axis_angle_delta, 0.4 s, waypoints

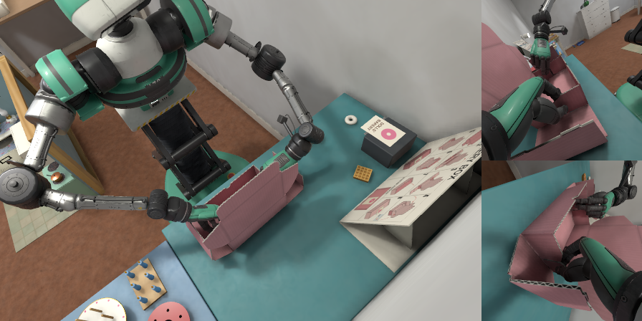R 542 -116 785, 60 -8 -80, 1 100 -9, 0, tips 15 41 125, 23 54 125, 7 53 124, -10 43 56, -22 42 51. L 491 108 779, -18 -28 -94, -1 96 -29, 0, tips 16 -41 122, 25 -53 126, 7 -52 126, -10 -43 56, -22 -42 50. Camera 921 -145 1633, -53 23 -82, 60 78 -17

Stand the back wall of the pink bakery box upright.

right position: 0.2 -0.1 -0.6; rotation: -0.37 0.88 -0.30 0.6; thumb: 0.5 2.4 -1.0; index: -0.2 -0.9 -0.4; middle: -0.1 -1.1 -0.5; ring: 0.0 -0.1 0.0; little: 0.1 -0.1 0.1
left position: 0.1 0.0 -1.0; rotation: -0.29 0.96 -0.01 2.9; thumb: 0.3 -2.8 -1.4; index: -0.7 2.2 -1.0; middle: -0.2 1.1 -0.6; ring: 0.0 0.0 0.0; little: 0.0 0.0 0.0
